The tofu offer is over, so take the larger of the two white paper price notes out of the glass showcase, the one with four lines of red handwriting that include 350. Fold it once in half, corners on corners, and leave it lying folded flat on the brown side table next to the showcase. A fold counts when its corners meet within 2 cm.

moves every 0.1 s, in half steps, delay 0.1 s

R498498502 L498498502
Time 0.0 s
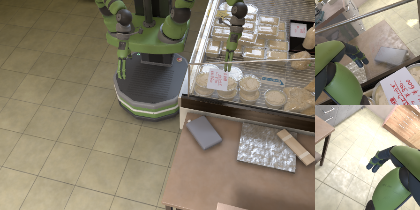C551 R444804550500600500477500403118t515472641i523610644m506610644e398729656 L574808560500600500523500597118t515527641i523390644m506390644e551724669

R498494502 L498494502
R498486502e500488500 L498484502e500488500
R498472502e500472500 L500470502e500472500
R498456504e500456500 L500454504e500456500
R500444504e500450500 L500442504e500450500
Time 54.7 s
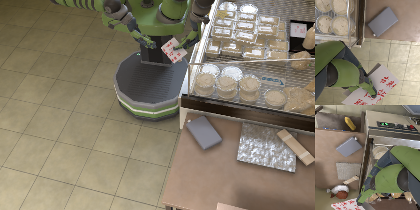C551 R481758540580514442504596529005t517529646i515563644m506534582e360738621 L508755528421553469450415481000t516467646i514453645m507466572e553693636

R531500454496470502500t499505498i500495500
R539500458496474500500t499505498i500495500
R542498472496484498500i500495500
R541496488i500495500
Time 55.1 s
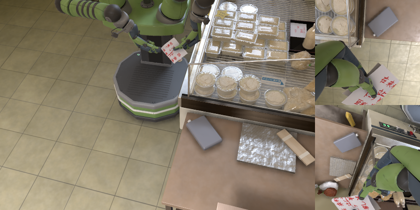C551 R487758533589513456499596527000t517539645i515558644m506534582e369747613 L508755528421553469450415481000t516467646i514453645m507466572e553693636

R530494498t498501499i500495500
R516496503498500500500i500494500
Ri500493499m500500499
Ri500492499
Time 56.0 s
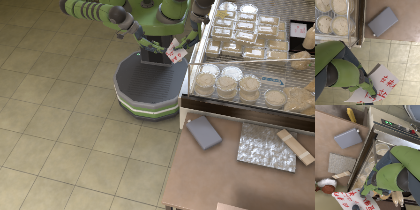C551 R492758532590512458499597526000t516543645i517550644m506534580e375748611 L508755528421553469450415481000t516467646i514453645m507466572e553693636

Ri502474486m500500496
Rm500500496
hold
R490496503t502521496i502479489
R480492505502502500500t501499501i500495495m500499500
R470490506502504502500t500480502i500510499m500499502
R467490510502506502500t500475502i500513500m500500502
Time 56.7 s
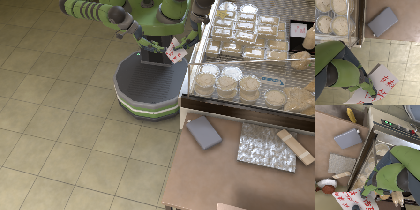C551 R491758532590512458499597526000t515542645i514552644m506534578e374748611 L508755528421553469450415481000t516467646i514453645m507466572e553693636

R467494514500508504500i500512501m500500502
R467500518502508504500i500506501
R469504520502508504500
R473506520502506502500e469496514
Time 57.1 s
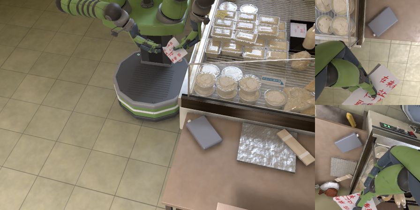C551 R486757533587515454498596527014t516520647i515564643m506532581e369745614 L508755528421553469450415481000t516467646i514453645m507466572e553693636

R479506517e478502507
Re488504503
Rt499498499
hold
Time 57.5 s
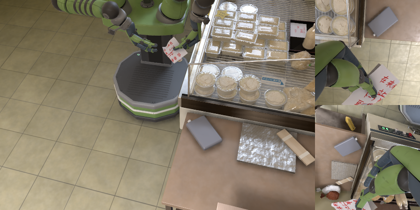C551 R482758536586516452498596528015t516519647i515564644m506532581e365745616 L508755528421553469450415481000t516467646i514453645m507466572e553693636

Rm500501501
hold
Rm500501501
R500498506498504500500t500494499i500503500
R503500514496516496500t500493499i500504500
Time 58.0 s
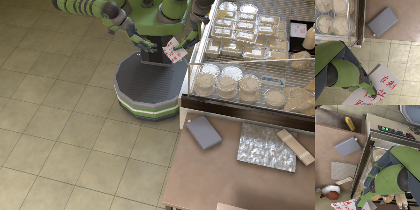C551 R482758536586516452498596528014t516520647i515565644m506533582e365745616 L508755528421553469450415481000t516467646i514453645m507466572e553693636

R507502524493528490500t499493498
R512506533491538487500
R516506535493542486500e492432538
R524508535495544488500e516416539
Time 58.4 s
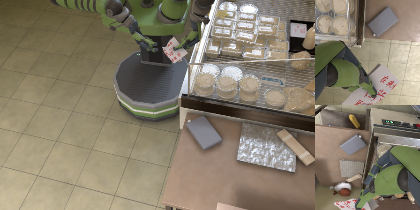C551 R483759538577509437507597523017t517518647i515568644m506533582e362739620 L508755528421553470450415481000t516467646i514453645m507466572e553693636

R530506536499542490500
R538504532504540496500
R537502524508536498500
R525500514
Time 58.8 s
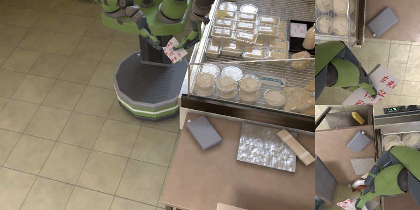C551 R488760543560505420518596520017t517519647i515568644m506533582e367724626 L508755528421553469450415481000t516467646i514453645m507466572e553693636

R510500507504512500500
Rt499494498
hold
hold
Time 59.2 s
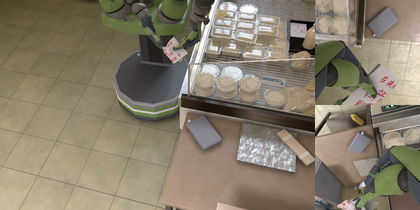C551 R489760543553508416519596521017t517519647i515568644m506533582e373720627 L508755528421553470450415481000t516467646i514453645m507466572e553693636

R507494488500500498500t499499498i500496500
R514492473502498496500t499502498i500497499m500501500
R518490459t499502499i500496499m500500498
R518492459502498496500t499495498i500498500m500501501
R512492473
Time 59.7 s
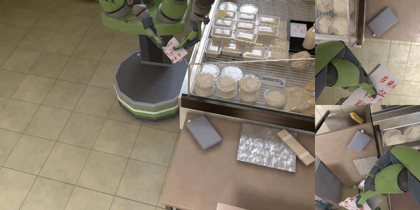C551 R492759539554508416520595522009t517525647i515565643m506534582e375722624 L508755528421553469450415481000t516467646i514453645m507466572e553693636

hold
hold
hold
hold
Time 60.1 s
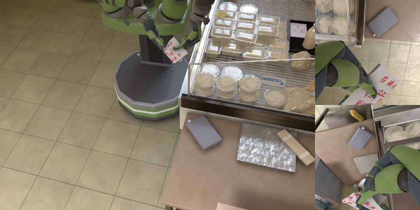C551 R493759536554508416521595522010t517524647i515564644m506534582e377724622 L508755528421553469450415481000t516467646i514453645m507466572e553693636

R500498502500500498500t499505498i500495500
hold
R498498502502500496500t498505498i500495500m500499500
R496498504502500494500t498505498i500495500
R496498502505500490500t498505499i500495500m500499499
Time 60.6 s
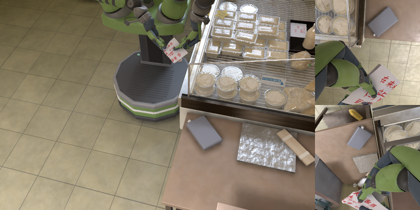C551 R493759536554507416523595523000t517534646i515560644m506534583e377725622 L508755528421553469450415481000t516467646i514453645m507466572e553693636

R496496502507500486500t499505499i500495500
R498496502509498483500t499504499i500495500
R496494502511498479500i500494500m501500499
R494496502513496477500i500494500
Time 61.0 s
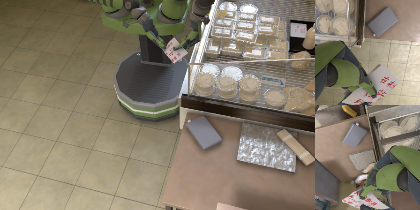C551 R493758535555507417530591527000t517540645i515555645m506534582e375727621 L508755528421553469450415481000t516467646i514453645m507466572e553693636

R494494502516496475500i500492499
R492496500516496475500t499507499i501491496m500500498
R494496500514498475500t500514498i502485493m500500496
R496496502509498479500t500521496i502480490
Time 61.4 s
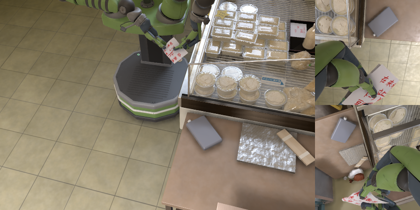C551 R492758535558506419542583536000t516540645i515554645m507534581e370733619 L508755528421553469450415481000t516467646i514453645m507466572e553693636

R498498502507498484500m500500496
R498496504505498490500m500500496
Rm500500496
Rm500500496
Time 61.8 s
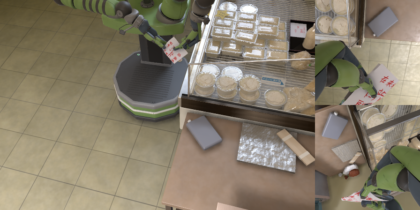C551 R492758535559504419549577540000t515541645i513554645m507534580e367738618 L508755528421553469450415481000t516467646i514453645m507466572e553693636

Rm500500496
hold
Rt501519497i504480491m500500497
R498500502498500502500t501508500i503488494
R498500502496502506500t500487502i501503497m500499500
R496500502493502512500t499473502i500514499m500499502
R494502506489502517500t499470501i501516500
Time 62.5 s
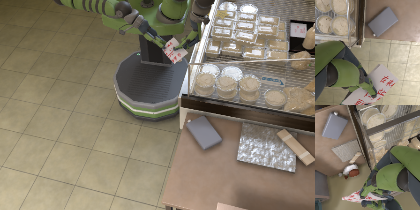C551 R492758535559504419549578540000t516540646i515555644m507533580e367738618 L508755528421553469450415481000t516467646i514453645m507466572e553693636

R483504513485498519500
R471506522481494519500t499490499i501504500
R458508530479488517500t498497499
R452508535477486517500e448498527
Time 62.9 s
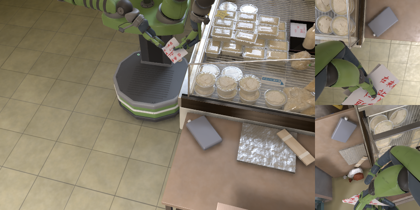C551 R490759537559504419540586533023t517513647i516570644m506532582e367733621 L508755528421553469450415481000t516467646i514453645m507466572e553693636

R454506535477486515500
R462504532479488513500
R477502523485492509500
Rt499498499
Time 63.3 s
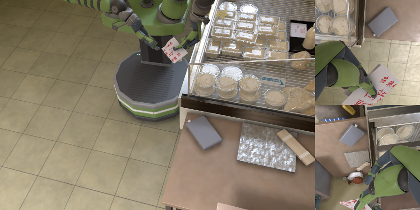C551 R482760542565499424529593524022t516514646i516570644m506532582e358732626 L508755528421553469450415481000t516467646i514453645m507466572e553693636

R496498506498498502500
Rm500501500
Rm500501500
hold
